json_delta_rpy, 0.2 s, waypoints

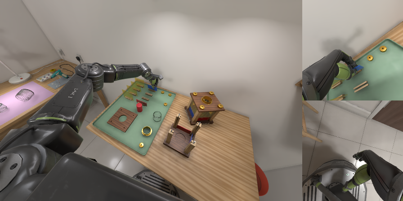R -63 -311 445, 37 52 -77, -38 -67 -64, 96, tips 15 -12 123, 21 106 124, 4 106 125, -13 107 122, -28 104 102. L 681 199 909, -1 0 -100, -98 19 1, 0, tips 15 -39 124, 25 -52 125, 7 -53 125, -10 -41 57, -21 -41 52. Base. Head 19 48. Camera 96 26 1424, 63 22 -74, 32 -95 0

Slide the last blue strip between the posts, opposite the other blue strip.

{"right": {"position": {"x": -0.3, "y": -0.2, "z": 0.0}, "rotation": {"roll": 0.0, "pitch": -0.1, "yaw": 0.1}, "index": {"index_x": 0.0, "index_y": -0.1, "index_z": 0.0}, "ring": {"ring_x": 0.0, "ring_y": -0.1, "ring_z": 0.0}}, "left": {"position": {"x": -16.3, "y": -16.3, "z": 27.1}, "rotation": {"roll": -0.2, "pitch": 0.5, "yaw": -7.0}, "thumb": {"thumb_x": 2.1, "thumb_y": -13.0, "thumb_z": -5.0}, "index": {"index_x": -2.6, "index_y": 8.2, "index_z": -3.5}, "middle": {"middle_x": -0.6, "middle_y": 6.0, "middle_z": -3.0}, "ring": {"ring_x": -1.0, "ring_y": -0.9, "ring_z": -0.8}, "little": {"little_x": 0.4, "little_y": 0.0, "little_z": -0.2}}, "base": {"forward": 0.1, "left": -0.1, "turn_left": 0.0}}
